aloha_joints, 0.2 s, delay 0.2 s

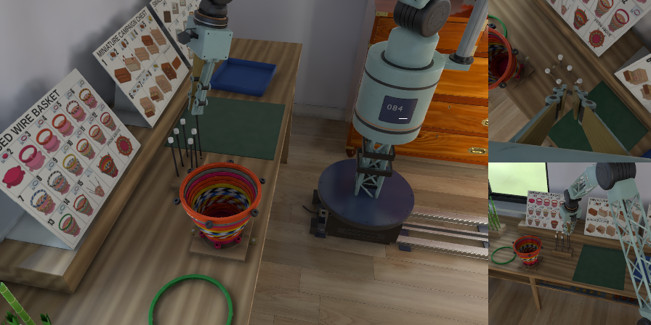R joints 49 37 96 0 33 0, 606 -672 251, 17 -19 -97, -76 -65 0, 13. Torso joints 162. Base. Camera 1506 -341 859, -74 -15 -66, -20 98 0
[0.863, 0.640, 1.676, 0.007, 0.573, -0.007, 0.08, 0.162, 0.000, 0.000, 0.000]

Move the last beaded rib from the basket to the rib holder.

[0.863, 0.649, 1.683, 0.006, 0.556, -0.006, 0.00, 0.162, 0.000, 0.000, 0.000]
